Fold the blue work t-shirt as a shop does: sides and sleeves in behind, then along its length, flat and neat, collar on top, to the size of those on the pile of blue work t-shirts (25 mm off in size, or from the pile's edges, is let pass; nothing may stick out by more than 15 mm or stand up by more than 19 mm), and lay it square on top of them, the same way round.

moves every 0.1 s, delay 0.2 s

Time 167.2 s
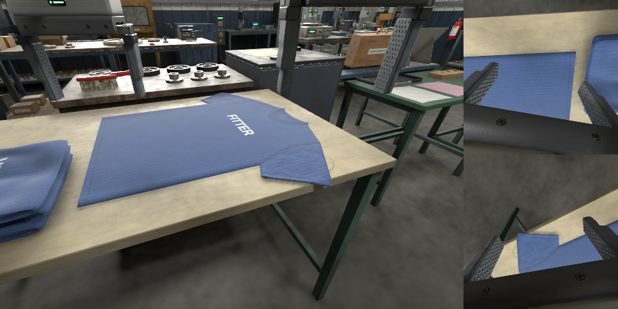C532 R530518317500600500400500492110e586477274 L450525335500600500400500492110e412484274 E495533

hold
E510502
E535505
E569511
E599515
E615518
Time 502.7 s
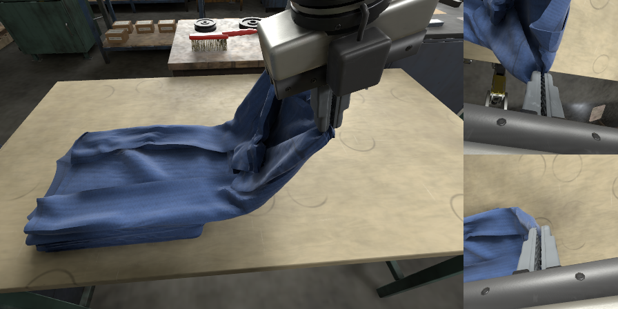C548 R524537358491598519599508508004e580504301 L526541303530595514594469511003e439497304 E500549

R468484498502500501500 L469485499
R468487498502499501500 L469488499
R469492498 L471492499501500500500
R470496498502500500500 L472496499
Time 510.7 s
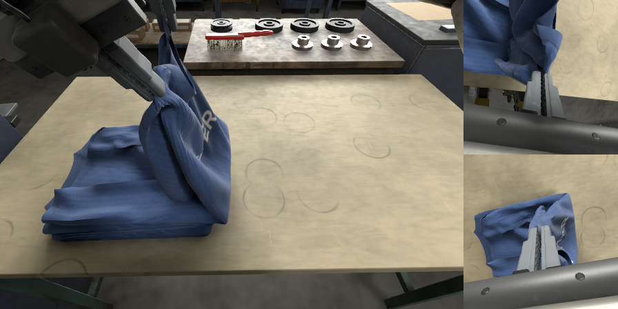C548 R475532351499597526600500504004e535498301 L478536310534588534593463504003e390509285 E500549

R512500502499503500500 L509500502500503500500 B500500515
R513499502499503500500 L509500502500503500500 B500500516
R514500502500503500500 L509500502500503500500 B500500517
R515500502500503500500 L509500502500503500500 B500500518
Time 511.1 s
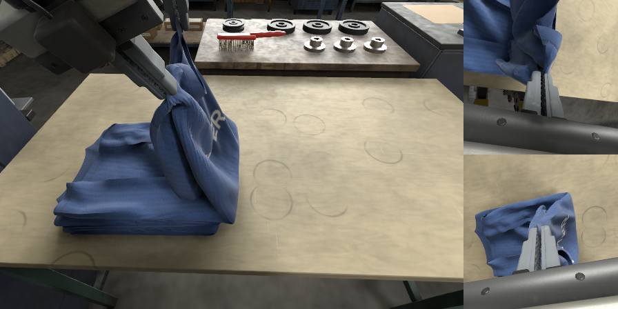C548 R479532351500597525600500500004e540497302 L481536311535588533593463500003e393508288 E500549

R515500502500503500500 L510500501500503500500 B500500519
R515500501500503500500 L511500501500504500500 B500500519
R517500501500504500500 L511500502500504500500 B500500520
R518500502500504500500 L512500502500504500500 B500500520
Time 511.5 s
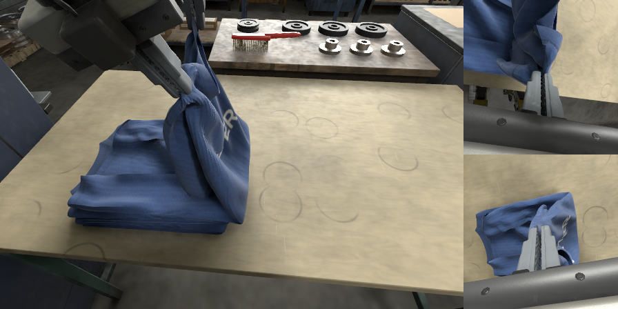C548 R486532352501597526600500495004e546497302 L485536311537588531593463496003e396508291 E500549

R518499502500504500500 L513500502500504499500 B500500521
R518499501500504500500 L513500501500504499500 B500500522
R519500500500504500500 L512500501500504500500 B500500522
R520500500500504500500 L513499501500504500500e510496506 B500500522
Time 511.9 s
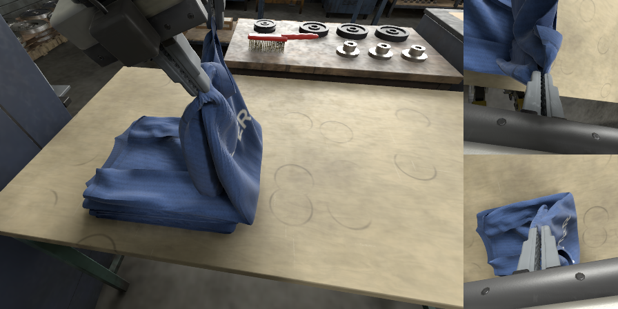C548 R494532353502597526599501489004e553497303 L491536312539588528592462490003e400508294 E500549

R520500500500504500500 L514499501500504500500e510496506 B500500523
R520500500500504499500 L514500500500504500500e511497506 B500500524
R520500499500505499500 L514500500500505500500 B500500524
R520500499499505500500 L514500500501505500500 B500500524
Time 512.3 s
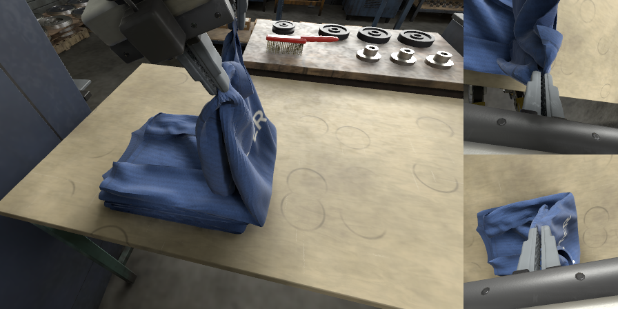C548 R503532353504597526599501483004e561497302 L497536313540588526591462484003e405507297 E500549

R521500498499505500500 L515500500500505500500 B500500524
R522500498500505500500 L515500499500505500500 B500500524
R522500498500504500500 L515500499500505500500 B500500525
R522500497500504500500 L515500499500504500500 B500500525
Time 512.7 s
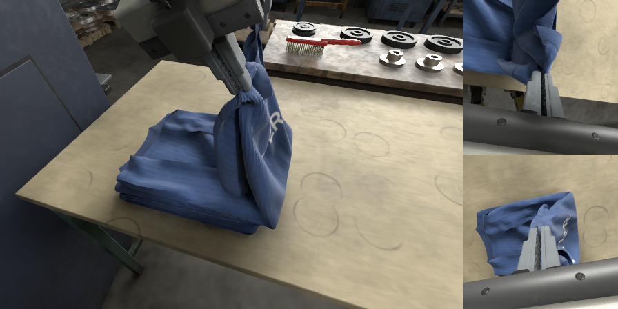C548 R512532352506597525597500475004e568497301 L503536312542588523590463477003e410506300 E500549

R521500496500505500500 L515500499500504500500 B500500525
R522499496500505500500 L515500498500505499500 B500500524
R522499496500505500500e517497493 L515500498500505499500 B500500524
R522500496500505500500 L515499497500505500500 B500500525
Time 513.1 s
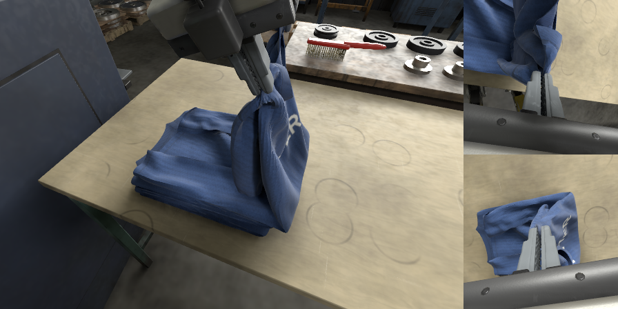C548 R522532351508597525595500468004e576497299 L510536312544588520588463471003e416506302 E500549

R522500495500505500500 L515500497500505500500 B500500525
R521500495500505500500 L515500497500505500500 B500500524
R521500495500505500500 L515500497500505500500 B500500523
R521500494500505500500 L514500497500505500500 B500500523
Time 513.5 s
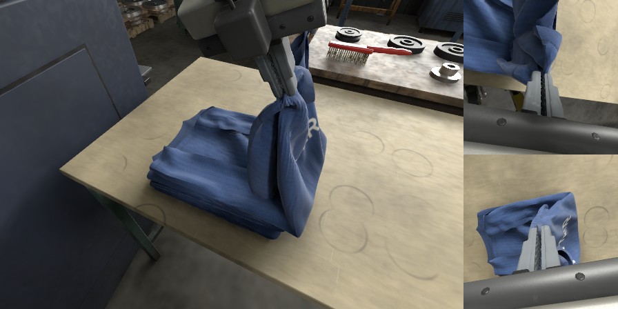C548 R531532349510597524592501461004e584497296 L517536311545588516585462464003e422506305 E500549

R521500493499504500500 L514500496500505500500 B500500524
R520500493499504500500 L514499496500504500500 B500500523
R519500493500505500500 L514499496500504500500 B500500522
R520499493500505500500 L514500496500505500500 B500500522
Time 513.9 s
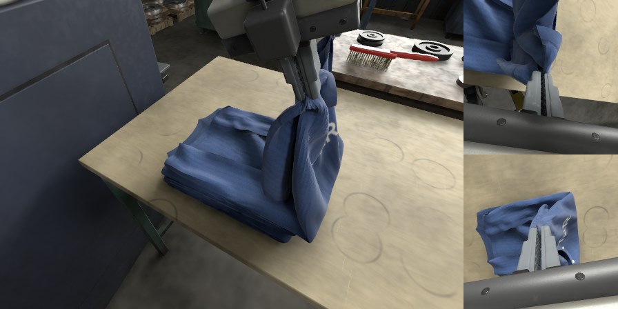C548 R541532346511597523589500455004e591498293 L523536309546588513583463458003e428506306 E500549

R519499493500504499500 L513500496500505500500 B500500522
R518500493500504500500 L512500496500504499500 B500500521
R517500492500504500500 L512500495500504499500 B500500520
R517500492500504500500 L513500495500504500500 B500500520
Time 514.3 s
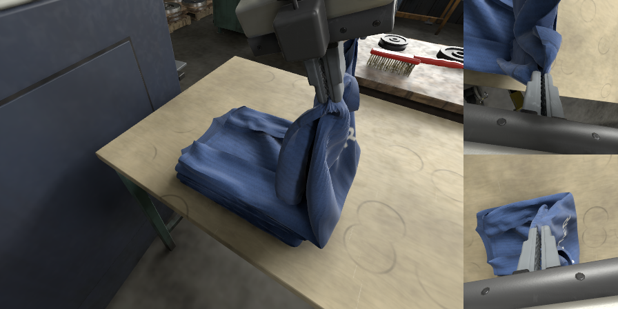C548 R549532343513597522586500448004e597499289 L529536307547588509579463452003e434506307 E500549

R517500492500504500500 L512500495500504500500 B500500519
R516500492500504500500 L511500496501504500500 B500500518
R515500493500504500500 L511500496500504500500 B500500517
R515500493500504500500 L510500495500504500500 B500500517
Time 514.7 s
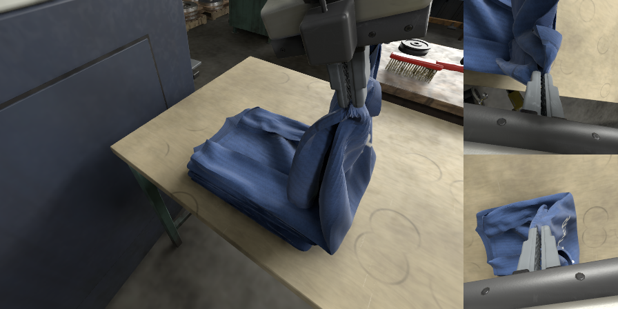C548 R557532339514597522582501443004e603500285 L534536305548588506576462447003e438506308 E500549

R514500493500504500500 L509500495500503500500 B500500516
R513500492500503500500 L509500495500503500500 B500500515
R513500492500503500500 L509500496500503500500 B500500514
R512499493499503500500 L509500496500503500500 B500500514
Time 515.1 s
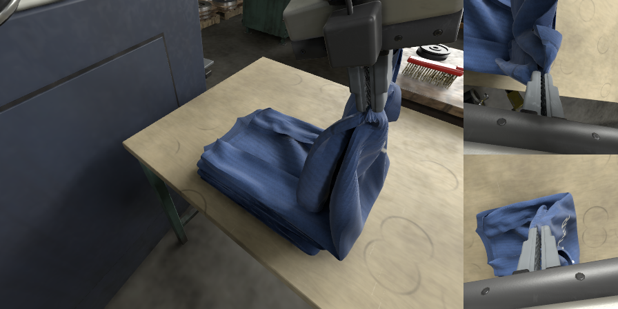C548 R563532336516597521579501438004e607502281 L539536303548588504573462443003e443506308 E500549

R510499494499503500500 L508500495500503500500 B500500513
R510500494500503500500 L507499496500503500500 B500500511
R510500494 L507500496500503500500 B500500510
R509500494500502500500 L506500496500502500500 B500500510
